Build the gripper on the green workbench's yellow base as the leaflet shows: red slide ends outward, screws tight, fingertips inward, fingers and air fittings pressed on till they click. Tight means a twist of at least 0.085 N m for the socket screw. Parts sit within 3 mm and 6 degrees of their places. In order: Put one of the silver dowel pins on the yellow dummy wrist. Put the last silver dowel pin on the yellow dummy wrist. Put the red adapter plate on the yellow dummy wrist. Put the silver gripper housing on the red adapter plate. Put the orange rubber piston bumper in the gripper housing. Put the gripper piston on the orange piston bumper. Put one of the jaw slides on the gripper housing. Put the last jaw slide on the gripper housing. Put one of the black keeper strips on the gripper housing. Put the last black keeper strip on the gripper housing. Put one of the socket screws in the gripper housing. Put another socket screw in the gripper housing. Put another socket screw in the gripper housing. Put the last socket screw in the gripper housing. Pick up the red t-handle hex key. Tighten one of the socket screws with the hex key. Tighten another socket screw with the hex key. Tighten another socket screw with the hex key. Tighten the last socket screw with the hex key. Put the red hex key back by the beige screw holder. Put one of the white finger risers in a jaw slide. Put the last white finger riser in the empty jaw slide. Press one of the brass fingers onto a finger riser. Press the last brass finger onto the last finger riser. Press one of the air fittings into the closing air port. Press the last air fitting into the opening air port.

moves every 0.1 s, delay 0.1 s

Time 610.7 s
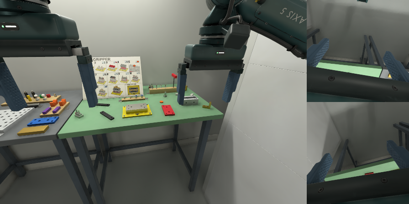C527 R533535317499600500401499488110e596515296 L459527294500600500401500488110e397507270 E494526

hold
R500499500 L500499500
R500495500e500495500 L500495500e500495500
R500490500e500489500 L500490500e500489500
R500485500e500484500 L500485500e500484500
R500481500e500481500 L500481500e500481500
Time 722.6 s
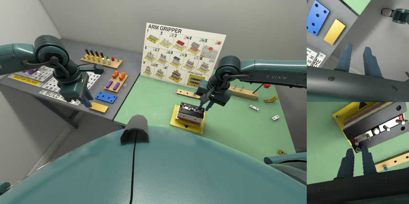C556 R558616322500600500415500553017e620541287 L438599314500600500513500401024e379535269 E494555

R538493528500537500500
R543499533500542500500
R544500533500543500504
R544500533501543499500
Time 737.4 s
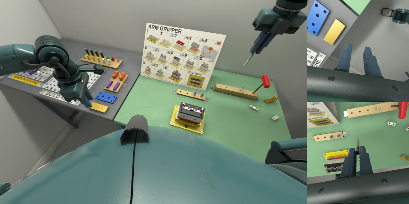C556 R595568353500600501597500477008e621527285 L438599314500600500513500401024e379535269 E494555

R443501470499497501500
R443501470e495495506
R443501470499498501500e492493510
R442501470500497501500e489494514
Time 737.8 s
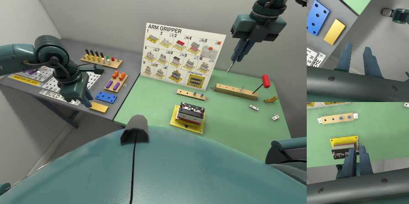C556 R571567340500600501598500480008e621526285 L438599314500600500513500401024e379535269 E494555

R442501470500497501500e485493518
R442503470499498501500e480492522
R445511471499498501500e477495524
R449523473499497501500e476498524
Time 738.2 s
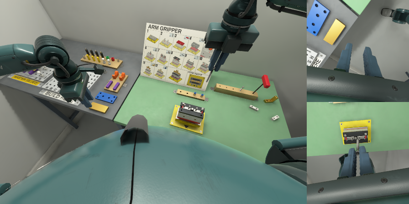C556 R548568328500600501599500484008e615522292 L438599314500600500513500401024e379535269 E494555

R462539480500497501500e479508521
R476552487500498501500
R488555493499498501500
R494550497
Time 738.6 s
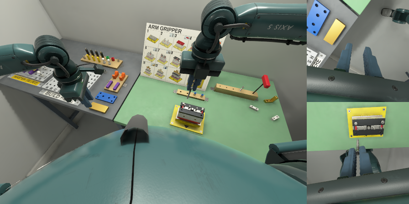C556 R534585320500600500599500487008e607525301 L438599314500600500513500401024e379535269 E494555

R497537499500499500500
R498525499501499500500
R500513500
R500505500
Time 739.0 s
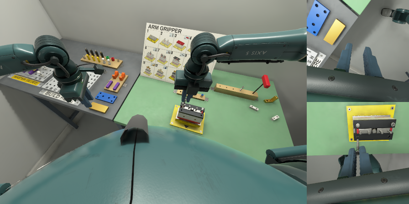C556 R533599319500600500599500489008e605533303 L438599314500600500513500401024e379535269 E494555

hold
hold
R500503501
R501506501
R501507501
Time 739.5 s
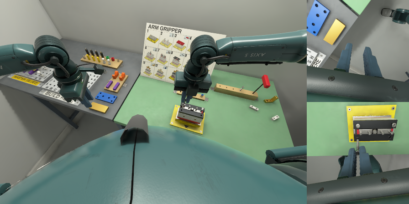C556 R533600320500600500599500489008e605534303 L438599314500600500513500401024e379535269 E494555

R500506501
R500506500
R500505500
R501505499
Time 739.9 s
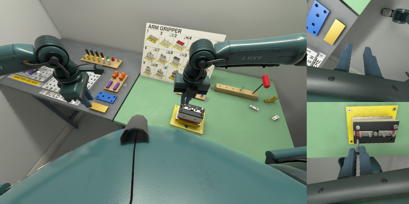C556 R533603320500600500599500489008e604535303 L438599314500600500513500401024e379535269 E494555

R501504498
hold
hold
hold
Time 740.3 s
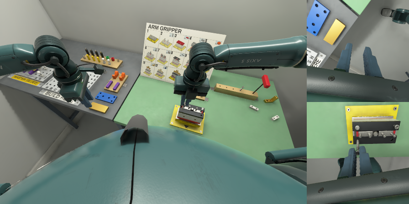C556 R533605320500600500599500489008e605536303 L438599314500600500513500401024e379535269 E494555

R500501501
R500503501
R500505500
R500504500
hold
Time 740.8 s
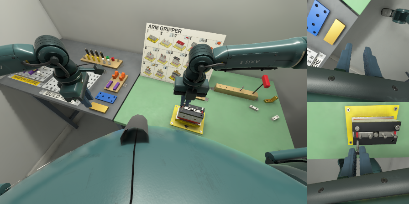C556 R533606320500600500599500489008e604536303 L438599314500600500513500401024e379535269 E494555

hold
hold
R500508500e499500501
R500517499
R499522499
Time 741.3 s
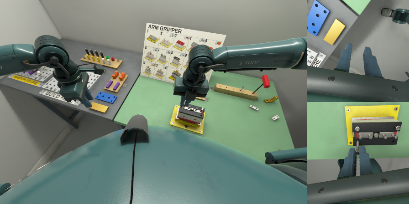C556 R533608320500600500599500489008e604537304 L438599314500600500513500401024e379535269 E494555

R499523499
R500519500
R501514499500502500500
R500507500500512500500
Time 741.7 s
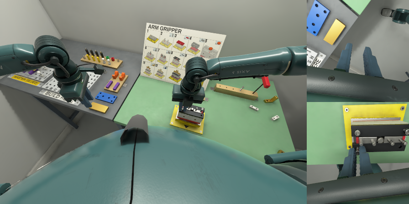C556 R533617320500600500599500489008e603541304 L438599314500600500513500401024e379535269 E494555

R499503500500522500500
R500502500500528500500
R500502500500527500500e500501500
R500502500500518500500
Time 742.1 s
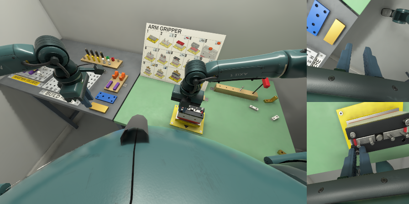C556 R533618320500600500593500464008e603543304 L438599314500600500513500401024e379535269 E494555

hold
hold
hold
R500501500
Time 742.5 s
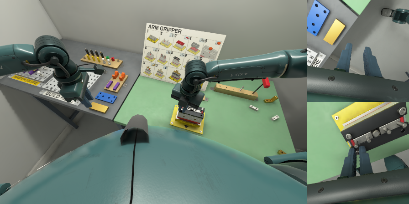C556 R533618320500600500586500449008e603542304 L438599314500600500513500401024e379535269 E494555

R500500500500500500514
R500500500500500500509
hold
hold
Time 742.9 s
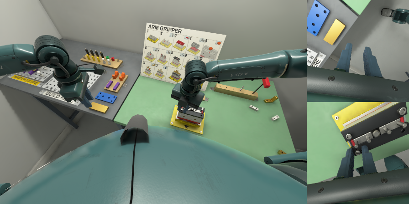C556 R533618320500600500586500449017e603542304 L438599314500600500513500401024e379535269 E494555

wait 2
R502479501
R507460504
R522456511500504500500
R537467517500509500503
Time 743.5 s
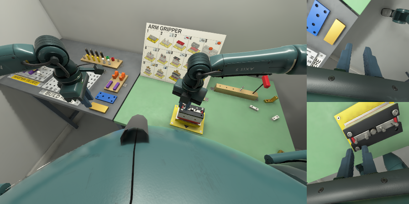C556 R534610320500600501586500450017e605539303 L438599314500600500513500401024e379535269 E494555

R549481523500513500500
R555492526500516500500
R557499527499517500500e522498473
R556500527500517500504e517499477
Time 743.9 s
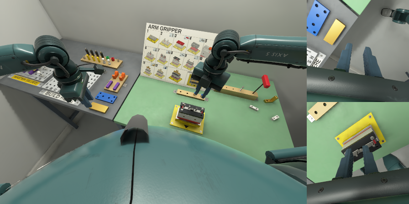C556 R553600329500600501576501435020e617535292 L438599314500600500513500401024e379535269 E494555

R557500527500517499500e514500480
R557502526500517499500e510500484
R556505527500517499500
R555509527500517500503
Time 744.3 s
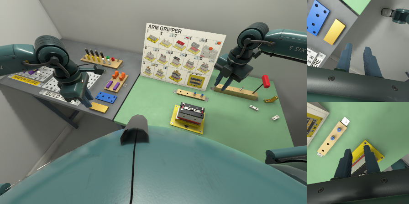C556 R577600340500600500558500418024e623535283 L438599314500600500513500401024e379535269 E494555

R554516526500517500500
R552523525501517499500
R550530524501517499500
R547533522501515499503
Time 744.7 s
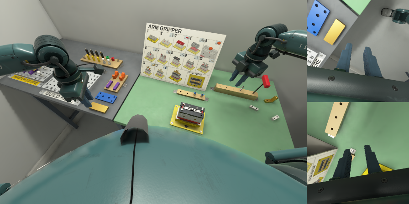C556 R599606352499600500536500407027e624537283 L438599314500600500513500401024e379535269 E494555

R539530519500510499500
R530524515500505499500
R516514509
R505506503501500500500
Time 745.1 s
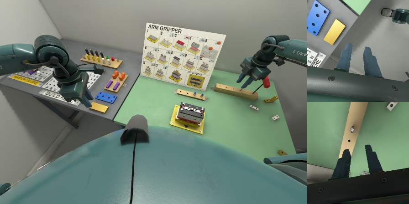C556 R617618360500600500521500402030e619542288 L438599314500600500513500401024e379535269 E494555

hold
hold
R510505503
R519511504
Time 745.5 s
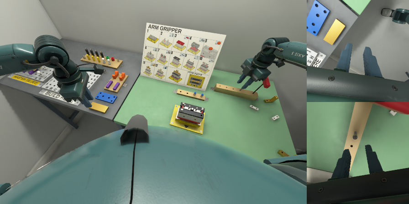C556 R618620360500600501521501402030e619543289 L438599314500600500513500401024e379535269 E494555

R516514503
R507513502
R502507501
hold
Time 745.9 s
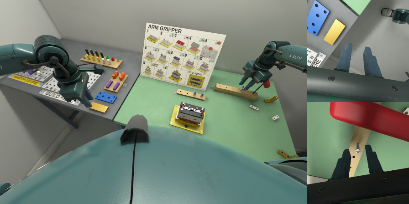C556 R624625362500600500521500402030e616546291 L438599314500600500513500401024e379535269 E494555

R500500500
R500500500500500499470
hold
R500500500500500500500
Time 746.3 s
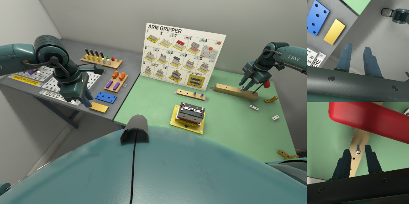C556 R624625362501600501521500402024e616546291 L438599314500600500513500401024e379535269 E494555

hold
hold
hold
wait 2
R500491500
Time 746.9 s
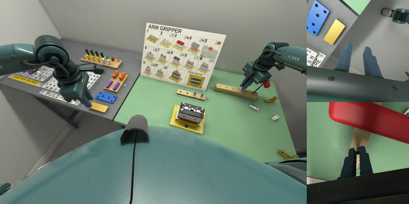C556 R624625362500600501521501402008e616546291 L438599314500600500513500401024e379535269 E494555

R500479500500499500500
R499462501500495500500
R498450500500491500500e508477493
R497443499500487500500
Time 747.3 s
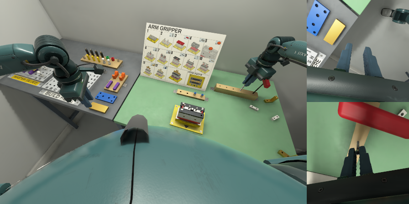C556 R624617362500600501524501403008e618542289 L438599314500600500513500401024e379535269 E494555

R495442496500484500500
R487446490499482500500
R477452484499481500500
R465466476499481500500
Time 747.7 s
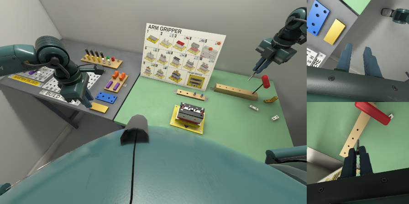C556 R621594360500600501544501410008e622534285 L438599314500600500513500401024e379536269 E494555

R457481470499482501500
R452493467499482501500
R451499466499482501500
R450501465500482500500
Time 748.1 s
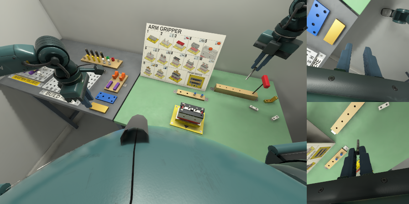C556 R607584350500600501564501423008e627532277 L438599314500600500513500401024e379536269 E494555

R449501466500482501500
R449501466499482501500
R449502465499481501500e498498503
R450502465499481501500e496494507
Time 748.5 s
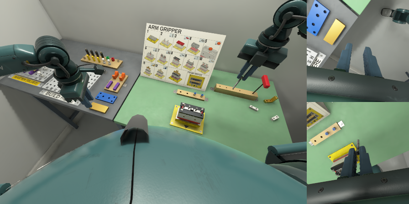C556 R584584334501600501584500446008e628533274 L438599314500600500513500401024e379536269 E494555

R450503466499482501500e493494513
R450508466499482500500e492499518
R454516468499482500500e487501523
R467527477499484501500e490504518
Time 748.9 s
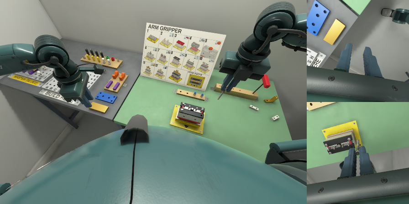C556 R563584319501600501595500470008e626530278 L438599314500600500513500401024e379535269 E494555

R482533488499487501500
R493531495499492501500
R497524498500496501500
R499512499
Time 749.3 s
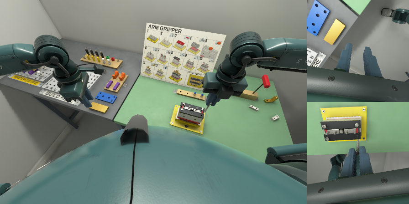C556 R554596313500600500599500489008e622533284 L438599314500600500513500401024e379535269 E494555

R500504499
hold
hold
R500503501
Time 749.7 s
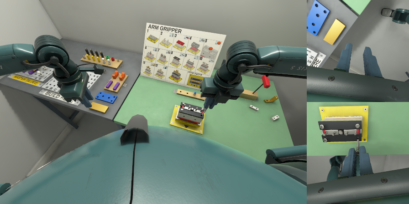C556 R554600313500600501599500490008e622534284 L438599314500600500513500401024e379535269 E494555

R500507502501500500500
R500508502
R500506501
R500505500
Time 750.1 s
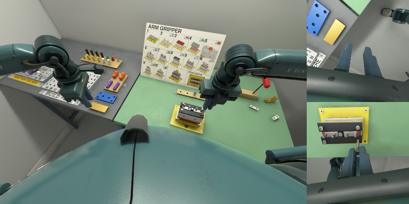C556 R554602313500600502599500490008e622535284 L438599314500600500513500401024e379535269 E494555

R500505500
R499505499
R499504498
hold
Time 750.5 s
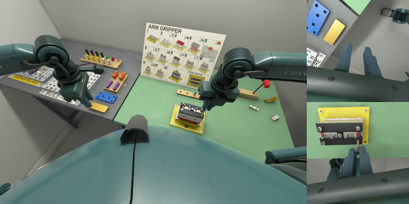C556 R554604313500600502599500490008e622536285 L438599314500600500513500401024e379535269 E494555

R500501499
hold
R500501500
R500503501
R500505501
hold
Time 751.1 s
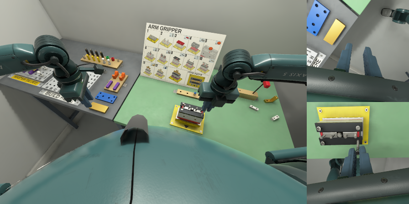C556 R554605313500600502599500490008e622536285 L438599314500600500513500401024e379535269 E494555

hold
R500500500
hold
R500502500
R500509500
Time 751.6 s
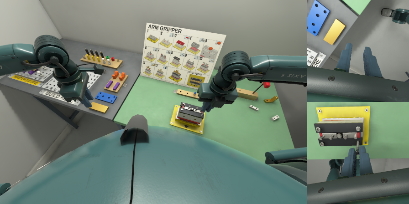C556 R554606313500600502599500490008e622537285 L438599314500600500513500401024e379535269 E494555

R501516500
R500521499
R500522499
R500519499
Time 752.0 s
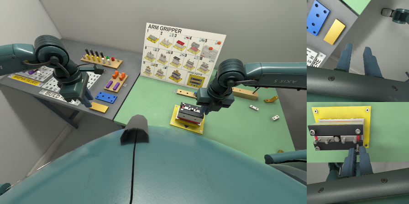C556 R554613313500600502599500490008e621539286 L438599314500600500513500401024e379535269 E494555

R500514500500502500500
R500507500500511500500e497501503
R500503500500522500500e500499501
R500502500500528500500
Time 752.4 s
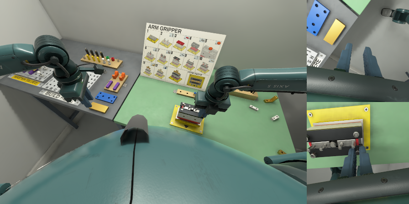C556 R554618313500600502599500483008e620541287 L438599314500600500513500401024e379535269 E494555

R500502500500527500500
R500502500500518500500
hold
hold
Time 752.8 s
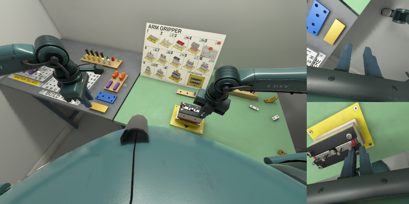C556 R554618313501600501587500450008e620541287 L438599314500600500513500401024e379535269 E494555

hold
hold
R500501500500500500514
R500500500500500500509
hold
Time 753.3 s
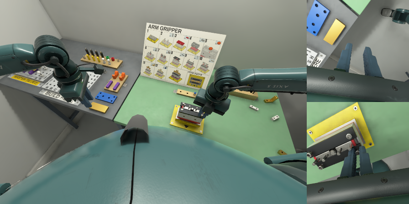C556 R554618313501600501587500450009e620541287 L438599314500600500513500401024e379535269 E494555

hold
hold
hold
R502482501
R505464503500499500503
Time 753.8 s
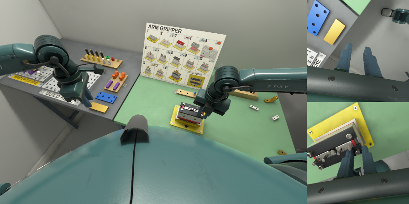C556 R554618313501600501587500450017e620541287 L438599314500600500513500401024e379535269 E494555

R519461508500498500500
R534470514500497500504
R546482519499496500500
R551492522499496500500
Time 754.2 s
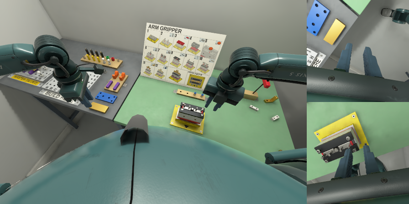C556 R562604316500600502588501452023e626537279 L438599314500600500513500401024e379535269 E494555

R553498523500497500500
R554500523500497500505
R554500523500496499500
R554500523500496499503
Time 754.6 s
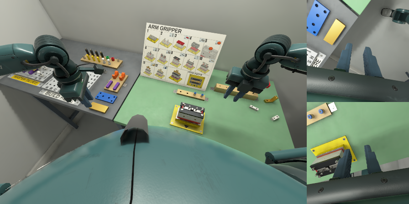C556 R583601326500600501590501457028e631537268 L438599314500600500513500401024e379535269 E494555

R553500522500496500500
R554500523500496500503
R553501523500496499500e498497505 Le500500501
R552500523500497499503e497497510
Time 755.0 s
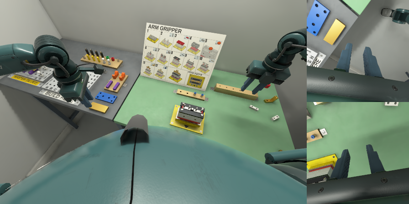C556 R606601335499600501593501462034e632537266 L438599314500600500513500401024e379535269 E494555

R553500523500497499500
R551501523500496500500
R544500520
R534500515501498499500
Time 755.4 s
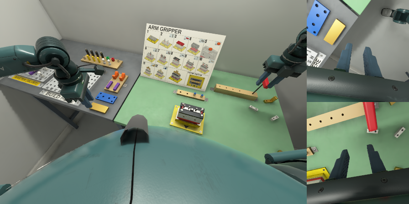C556 R628602345499600500594501467037e630537271 L438600314500600500513500401024e379536269 E494555

R519500509501498499500
hold
hold
hold
